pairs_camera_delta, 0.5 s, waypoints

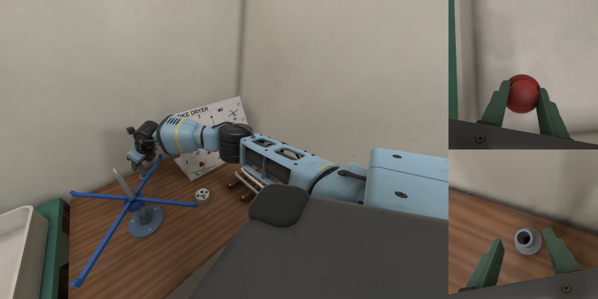R -368 59 655, -51 55 66, 35 -58 74, 53. L -598 364 121, -17 49 86, 92 -23 32, 34. Base. Head -50 38. Camera 1296, 0 -79 -61

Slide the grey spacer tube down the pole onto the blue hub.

R: position x=-11 y=+23 z=+24 rotation rx=+0.0 ry=+0.1 rz=+0.2 grip=-1 | L: position x=+0 y=+0 z=+0 rotation rx=+0.3 ry=-0.2 rz=-0.1 grip=-12 | base forward=+0 left=+0 turn_left=+0.0
